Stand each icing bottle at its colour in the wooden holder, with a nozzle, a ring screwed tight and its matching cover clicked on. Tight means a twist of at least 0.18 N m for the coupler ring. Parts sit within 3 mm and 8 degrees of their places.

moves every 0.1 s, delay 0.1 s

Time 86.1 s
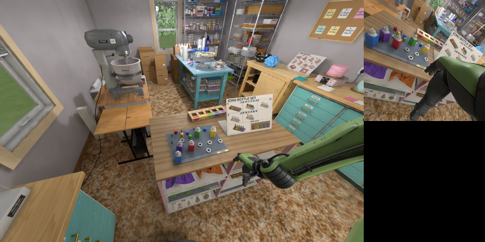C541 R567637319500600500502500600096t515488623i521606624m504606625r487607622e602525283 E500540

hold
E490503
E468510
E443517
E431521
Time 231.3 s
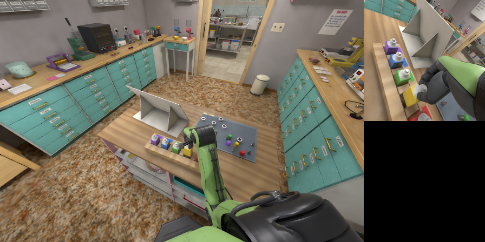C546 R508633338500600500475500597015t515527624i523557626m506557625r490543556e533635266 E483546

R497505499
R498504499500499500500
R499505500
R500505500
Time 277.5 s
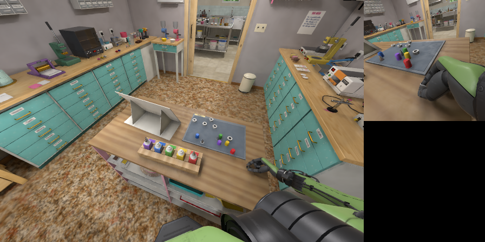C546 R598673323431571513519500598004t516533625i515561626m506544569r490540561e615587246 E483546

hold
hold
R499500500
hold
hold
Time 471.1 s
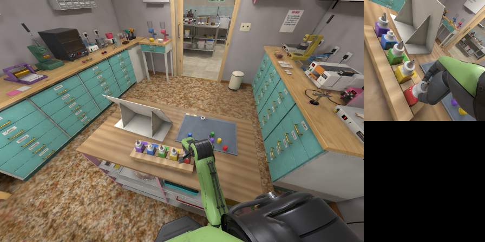C546 R506647332500600500468500595016t514525624i516567626m507545569r490542561e533637251 E483546

Rt501496500i499505500
R500500500t498497500i501503500
Rt491499500i508501500
Rt484504500i515496500
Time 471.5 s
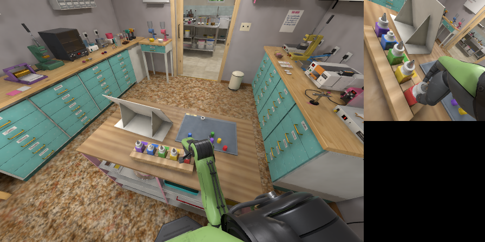C546 R506646332500600500468500595022t515522625i514571626m507545569r490542561e533637251 E483546

Rt482509500i517492500
Rt488510499i511491499
Rt498511500i502490499
Rt508513500i495488498
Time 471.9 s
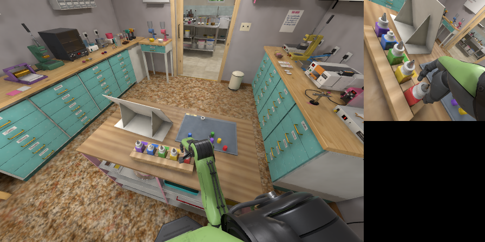C546 R506647332500600500468500595012t496528624i533565626m507545569r490542561e533637251 E483546

Rt511513499i492487497
Rt512508500i494491498
Ri494492497
Rt512507499i493492496
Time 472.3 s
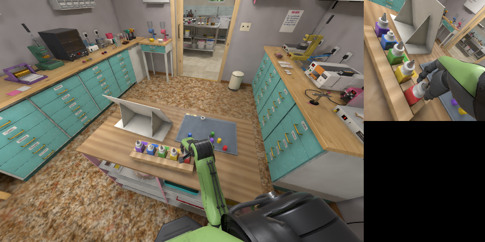C546 R506646332500600500468500595005t498533624i530560626m507545569r490542561e533637251 E483546

Rt512508498i492492496
Rt514509497i492492496
Rt514510497i492491497
Rt513512496i493490496
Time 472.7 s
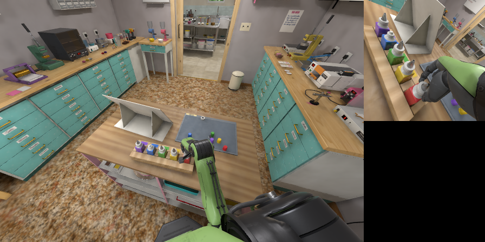C546 R506647332500600500468500595012t504528625i525564626m507545569r490542561e533637251 E483546

Rt511513496i494489497
Rt509514496
Rt503499499i497502500
Rt501496500i499505500
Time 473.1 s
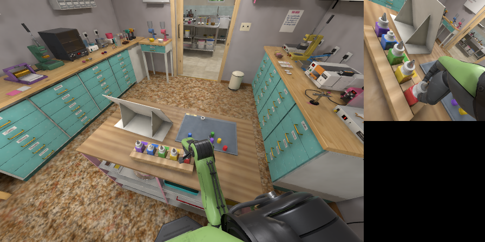C546 R506647332500600500468500595016t514525624i515567626m507545569r490542561e533637251 E483546

Rt499496500
Rt494498500i505503500
Rt487502500i513498500
Rt482507500i517493500
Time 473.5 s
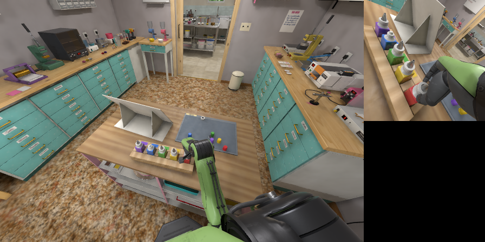C546 R506647332500600500468500595022t514521624i515572626m507545569r490542561e533637251 E483546

Rt484509500i514491500
Rt494511500i506490499
Rt504512499i497489498
Rt511514499i493487497
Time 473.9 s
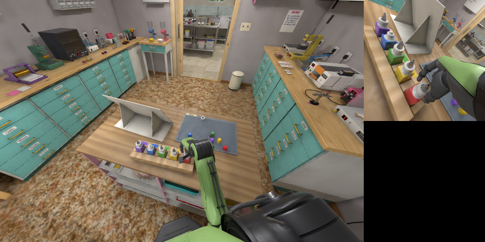C546 R506647332500600500468500595010t495529624i533563626m507545569r490542561e533637251 E483546

Rt512508500i493491498
hold
Rt512506500i493492497
Rt512507498i493491496
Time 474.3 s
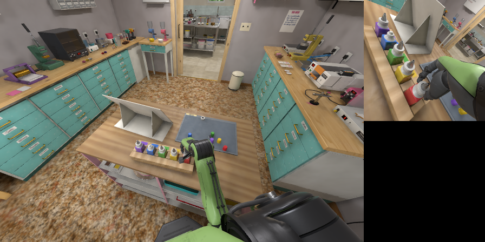C546 R506646332500600500468500595006t499532625i530561626m507545569r490542561e533637251 E483546

Rt513508498i492492496
Rt514510497i492491496
Rt513511496i492491496
Rt512513496i493489496
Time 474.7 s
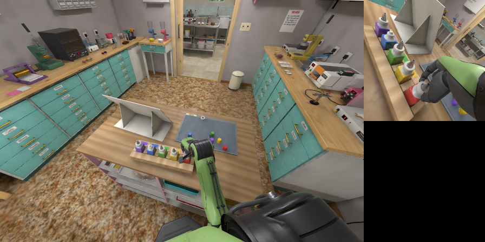C546 R506647332500600500468500595013t506527625i524565626m507545569r490542561e533637251 E483546

R500500500t510514496i496488497
Rt504500500i497501500
Rt502497499i499504500
Rt501495500i499505500
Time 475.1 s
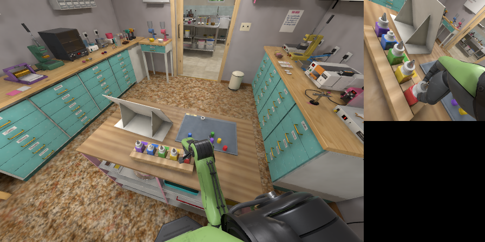C546 R506647332500600500468500595016t515525625i515568626m507545569r490542561e533637251 E483546

R500500500t497497500i502503500
Rt489500500i509500500
Rt483506500i516495500
Rt482510500i516491500
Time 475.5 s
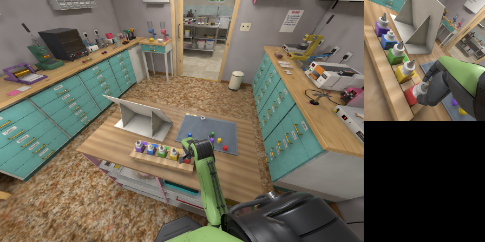C546 R506647332500600500468500595022t512521624i518572626m507545569r490542561e533637251 E483546

Rt490510500i509490500
Rt500511500i500489499
Rt509513499i494488497
Rt511513499i493488496
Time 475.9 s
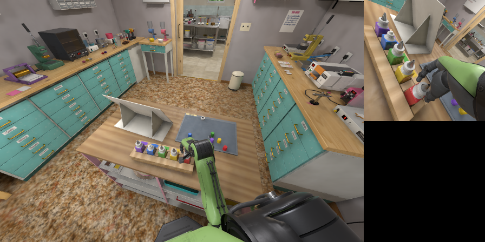C546 R506647332500600500468500595007t495531624i532561626m507545569r490542561e533637251 E483546

Rt512507500i494491497
Rt512506500i494492497
Rt512506499i492492497
Rt513508498i492492496
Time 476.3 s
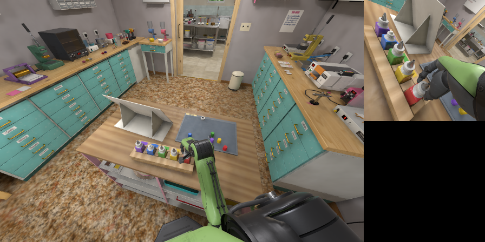C546 R506647332500600500468500595006t499532625i530560626m507545569r490542561e533637251 E483546

Rt513509497i491492496
Rt514510497i492491496
Rt513512496i493490496
Rt511513496i495489496
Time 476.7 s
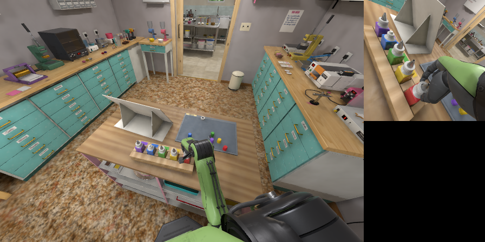C546 R506647332500600500468500595014t507526625i521565626m507545569r490542561e533637251 E483546

Rt509514496i498488497
Rt503499499i498502500
Rt501496500i499505500
Rt498495500i500504500
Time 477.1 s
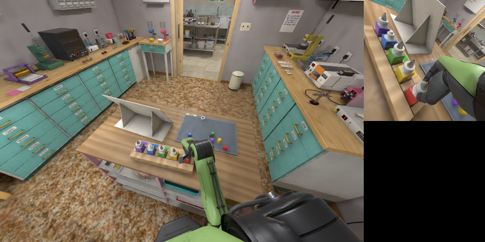C546 R506647332500600500468500595016t516525624i515568626m507545569r490542561e533637251 E483546

R500500500t491498500i506502500
Rt485503500i514497500
Rt482508500i517492500
Rt487510500i513491500
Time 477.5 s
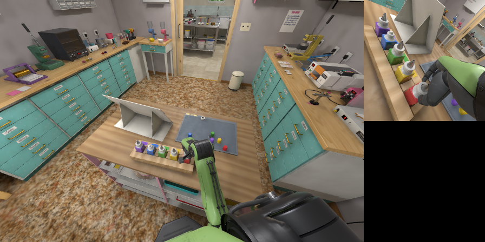C546 R506647332500600500468500595021t508522624i521571626m507545569r490542561e533637251 E483546

Rt496511500i504490499
Rt506512500i496489498
Rt511513499i492487497
Rt512508500i493491498
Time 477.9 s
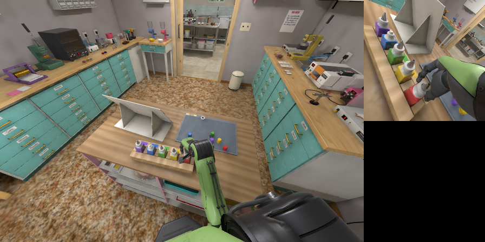C546 R506647332500600500468500595005t497532625i532560625m507545569r490542561e533637251 E483546

hold
Rt512507499i493492496
Rt512508498i492492496
Rt513508497i491492496
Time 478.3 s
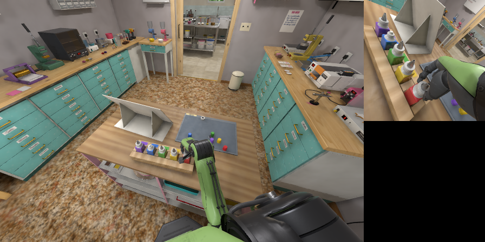C546 R506647332500600500468500595007t500531625i529561626m507545569r490542561e533637251 E483546

Rt513510497i492491496
Rt513511496i493490496
Rt512513496i495489496
Rt510514496i497489497
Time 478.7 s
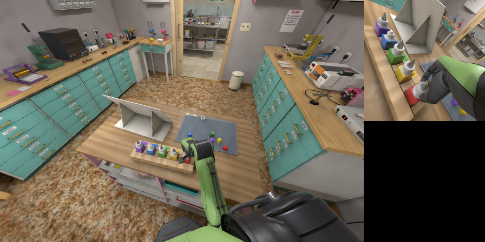C546 R506647332500600500468500595015t509526625i520566626m507545569r490542561e533637251 E483546

Rt503500499i497502500
Rt501497499i498504500
Rt500496500i499505500
Rt496497500i504503500
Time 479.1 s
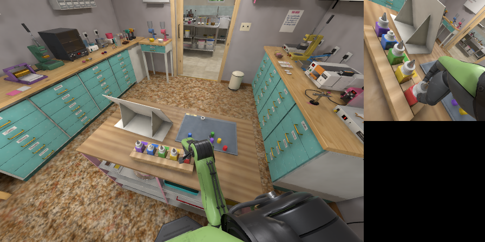C546 R506647332500600500468500595018t515524624i515569626m507545569r490542561e533638251 E483546

Rt488501500i511499500
Rt482507500i516494500
Rt483510500i515491500
Rt492510500i508491499
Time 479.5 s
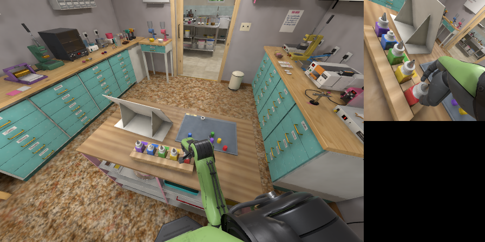C546 R506647332500600500468500595019t504523624i525569626m507545569r490542561e533637251 E483546

Rt503511500i499489499
Rt510513499i493487497
Rt512509500i493490498
Rt511507500
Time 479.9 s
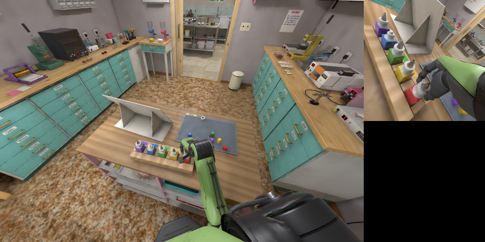C546 R506647332500600500468500595004t497533624i532559626m507545569r490542561e533637251 E483546

Rt511506500i493492497
Rt512507498i493492496
Rt513507498i492492496
Rt514509497i492492496
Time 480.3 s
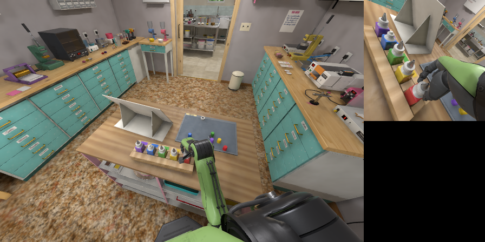C546 R506647332500600500468500595008t501530625i528562626m507545569r490542561e533637251 E483546

Rt513510497i491491496
Rt513512497i493490497
Rt511513496i495488497
Rt505500499i497501500
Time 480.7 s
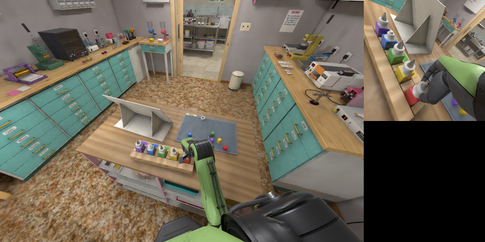C546 R506647332500600500468500595015t511525625i518566626m507545569r490542561e533637251 E483546

Rt502498499i498503500
Rt500496500i499505500
R500500500t498497500i501504500
Rt491499500i508501500
